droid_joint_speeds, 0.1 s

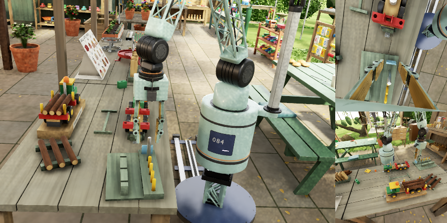R joints 27 25 131 0 24 126, 519 -247 101, 0 0 -100, -46 89 0, 60. Torso joints 34. Base. Camera 1509 122 667, -88 -26 -40, -32 95 7

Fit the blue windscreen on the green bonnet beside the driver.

[-0.01, 0.13, 0.01, 0.00, -0.14, 0.01, 0.66, 0.000, 0.000, 0.000, 0.00]
